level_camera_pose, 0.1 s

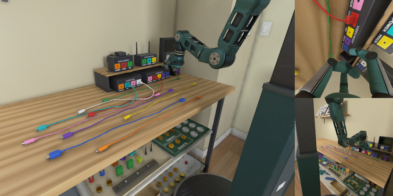R 156 272 1050, -19 68 71, -16 -73 66, 37, tips 0 29 107, 22 13 152, -22 13 152. Base. Camera 370, 0 42 91, 100 -1 0
R539568513481568571484427566037t500500500i500500500m500500500 B500500500

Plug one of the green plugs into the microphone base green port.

R545568518499568573502427568037t500500499
